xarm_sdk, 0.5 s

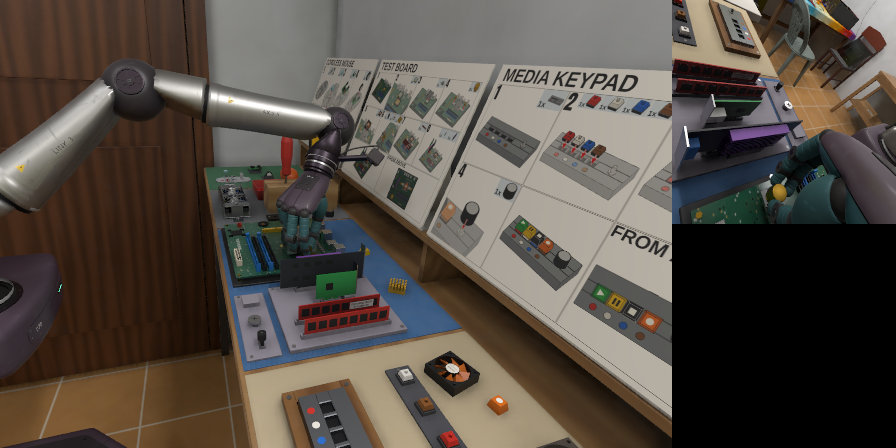R 598 -40 50, 0 -1 -100, -75 -66 1, 10, tips 15 33 124, 24 60 125, 6 58 125, -10 43 56, -22 42 51. Base. Camera 404 -673 372, 34 86 -38, 94 -34 6
arm.set_servo_cartesian([597.6, -40.4, 49.6, 179.6, -0.2, -48.3])
arm.set_gripper_position(92)
arm.move_thumb(15.0, 33.5, 123.6)
arm.move_index(23.6, 60.2, 125.4)
arm.move_middle(5.7, 57.6, 124.6)
arm.move_ring(-9.7, 42.8, 56.2)
arm.move_little(-22.0, 41.8, 51.1)
base.move(0.0, 0.0, 0.0)

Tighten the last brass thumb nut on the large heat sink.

arm.set_servo_cartesian([599.0, -41.3, 49.2, 179.6, -0.2, -48.4])
arm.set_gripper_position(181)
arm.move_thumb(14.1, 27.9, 123.9)
arm.move_index(24.1, 64.5, 125.7)
arm.move_middle(5.6, 63.5, 125.2)
arm.move_ring(-9.9, 42.3, 56.0)
arm.move_little(-22.0, 40.8, 51.0)
